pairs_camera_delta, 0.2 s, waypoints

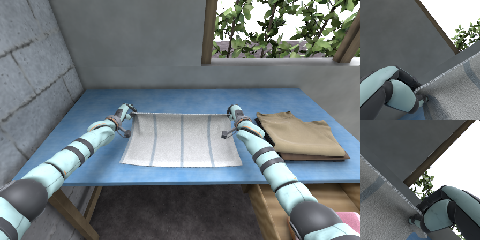R 223 -26 779, -5 11 99, 1 -99 11, 0, tips 16 33 104, 17 44 105, 3 38 105. L -206 -29 782, 35 10 93, -1 99 -11, 0, tips 13 -38 102, 18 -44 105, 7 -47 104. Base. Head 0 31. Camera 1378, 0 -78 -63

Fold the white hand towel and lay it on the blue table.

R: position x=-3 y=+13 z=+3 rotation rx=-0.4 ry=-0.2 rz=-0.3 thumb thumb_x=+3 thumb_y=+39 thumb_z=-26 index index_x=-2 index_y=-25 index_z=-16 middle middle_x=+1 middle_y=-13 middle_z=-9 | L: position x=-4 y=+16 z=+1 rotation rx=-0.4 ry=-0.2 rz=-0.2 thumb thumb_x=+6 thumb_y=-31 thumb_z=-22 index index_x=-3 index_y=+25 index_z=-15 middle middle_x=-3 middle_y=+13 middle_z=-7 | base forward=+0 left=+0 turn_left=+0.0
